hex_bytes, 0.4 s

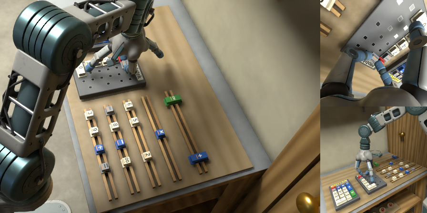R -21 807 721, -7 98 20, -33 -21 92, 14, tips 0 -17 157, 107 0 150, 0 16 157, -107 0 151. Camera 865, 8 82 57, 100 -10 0

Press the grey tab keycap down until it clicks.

800800800800800800D918007978108228007EB80087E8167E18007F4
